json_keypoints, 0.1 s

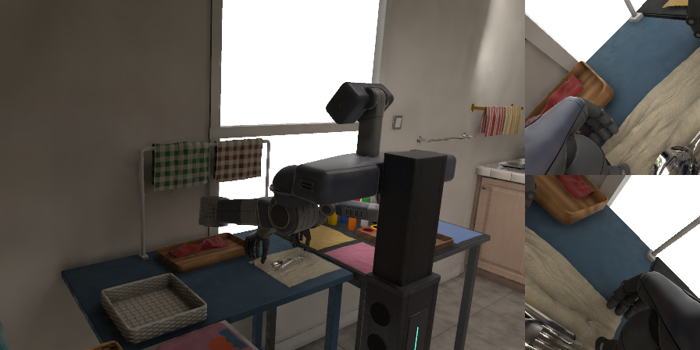R 552 -259 29, 2 0 -100, 98 18 2, 38, tips 15 21 124, 21 74 125, 4 73 125, -13 74 122, -28 75 110. L 549 -42 29, 2 0 -100, -99 17 -2, 41, tips 15 -19 125, 21 -75 126, 4 -74 125, -12 -75 121, -28 -77 109. Base. Camera -689 894 706, 78 -59 -22, -59 -80 4
{"right": {"points": [549.6, -259.0, 148.8, 524.0, -264.3, 28.2, 580.9, -253.6, 29.5], "thumb": [15.0, 20.6, 124.5], "index": [20.9, 74.1, 125.0], "middle": [4.0, 72.9, 124.9], "ring": [-12.7, 74.3, 122.0], "little": [-28.1, 75.3, 109.6]}, "left": {"points": [546.2, -41.2, 149.1, 519.1, -36.5, 28.4, 578.9, -46.8, 29.8], "thumb": [14.8, -18.9, 124.6], "index": [20.9, -74.8, 125.5], "middle": [3.8, -74.4, 125.4], "ring": [-12.1, -75.2, 121.4], "little": [-27.6, -76.5, 109.4]}, "base": [0.0, 0.0, 0.000]}

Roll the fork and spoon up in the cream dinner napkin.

{"right": {"points": [550.9, -258.2, 148.8, 523.4, -263.7, 28.2, 583.3, -252.5, 29.4], "thumb": [15.0, 19.0, 124.4], "index": [21.0, 75.3, 124.8], "middle": [3.9, 75.1, 125.0], "ring": [-12.7, 75.2, 122.0], "little": [-28.0, 77.2, 109.5]}, "left": {"points": [545.3, -41.3, 148.3, 517.6, -36.4, 27.7, 578.2, -46.8, 29.0], "thumb": [14.8, -18.4, 124.6], "index": [20.9, -75.5, 125.7], "middle": [3.7, -74.7, 125.4], "ring": [-12.0, -75.3, 121.3], "little": [-27.3, -78.0, 109.1]}}
